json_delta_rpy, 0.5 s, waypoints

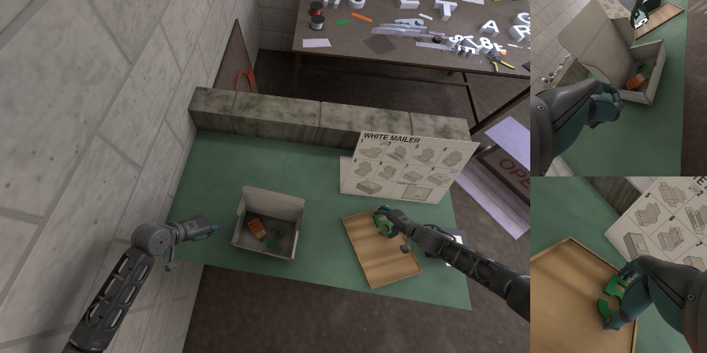R 372 -514 881, 0 0 -100, 98 18 0, 86, tips 15 -3 124, 24 98 125, 6 99 125, -10 41 59. L 374 196 1009, 0 6 -100, -49 87 5, 0, tips 33 -78 95, 28 -109 122, 5 -40 64, -10 -38 59. Base. Head -5 66. Camera 219 -5 1812, 41 -4 -91, -9 -100 0

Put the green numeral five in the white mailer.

{"right": {"position": {"x": -10.4, "y": 31.4, "z": 45.9}, "rotation": {"roll": -0.5, "pitch": 0.0, "yaw": 0.0}, "grip": 0.74, "thumb": {"thumb_x": 0.6, "thumb_y": 15.4, "thumb_z": 1.2}, "index": {"index_x": -1.2, "index_y": -8.0, "index_z": 1.5}, "middle": {"middle_x": -0.1, "middle_y": -6.0, "middle_z": 0.6}, "ring": {"ring_x": 0.0, "ring_y": 1.2, "ring_z": -2.4}}, "left": {"position": {"x": -0.2, "y": -0.2, "z": -0.1}, "thumb": {"thumb_x": -0.2, "thumb_y": -0.6, "thumb_z": -0.5}, "index": {"index_x": 0.1, "index_y": -0.2, "index_z": -0.1}, "middle": {"middle_x": 0.0, "middle_y": 0.0, "middle_z": -0.1}, "ring": {"ring_x": -0.1, "ring_y": 0.0, "ring_z": 0.3}}, "base": {"forward": 0.0, "left": -0.1, "turn_left": 0.0}, "head": {"pan": -0.2, "tilt": 0.0}}
